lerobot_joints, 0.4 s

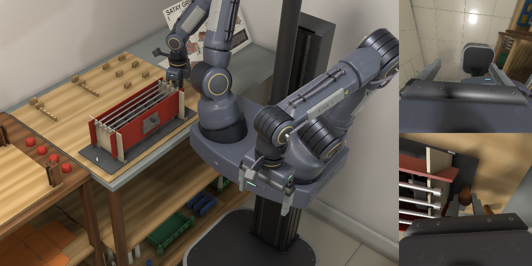R joints 25 -27 -72 141 -42 34 5, -7 -402 81, 1 0 -100, -95 -31 -1, 27. L joints -11 6 -1 103 -20 76 17, 385 223 276, 0 0 -100, 0 -100 0, 110. Torso joints 527. Base. Camera 1134 625 1178, -59 -48 -64, -64 77 2
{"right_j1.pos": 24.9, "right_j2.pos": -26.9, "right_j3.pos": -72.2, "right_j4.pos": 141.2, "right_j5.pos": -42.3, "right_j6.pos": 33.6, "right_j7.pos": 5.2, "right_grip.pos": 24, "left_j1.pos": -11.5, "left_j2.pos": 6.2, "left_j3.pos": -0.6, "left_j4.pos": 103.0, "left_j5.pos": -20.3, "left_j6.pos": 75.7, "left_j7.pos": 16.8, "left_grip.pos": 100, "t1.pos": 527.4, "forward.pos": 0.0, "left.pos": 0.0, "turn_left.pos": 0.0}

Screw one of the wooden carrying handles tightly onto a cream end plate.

{"right_j1.pos": 33.5, "right_j2.pos": -16.8, "right_j3.pos": -69.1, "right_j4.pos": 141.2, "right_j5.pos": -23.5, "right_j6.pos": 27.2, "right_j7.pos": 36.9, "right_grip.pos": 0, "left_j1.pos": -11.5, "left_j2.pos": 6.3, "left_j3.pos": -0.6, "left_j4.pos": 103.0, "left_j5.pos": -20.3, "left_j6.pos": 75.6, "left_j7.pos": 16.9, "left_grip.pos": 100, "t1.pos": 527.9, "forward.pos": 0.0, "left.pos": 0.0, "turn_left.pos": 0.0}
